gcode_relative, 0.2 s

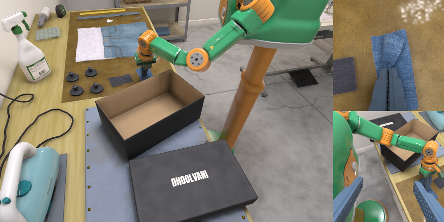R 224 -65 388, 3 73 -68, 99 -12 -8, 80. L 436 61 12, 15 -36 -92, -93 -37 0, 2. Camera 311 821 583, 1 -68 -73, -100 -5 3

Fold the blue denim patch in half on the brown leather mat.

T2 G91 G1 X0.9 Y0.4 Z-0.1 A0.0 B0.0 C0.0 S0.0
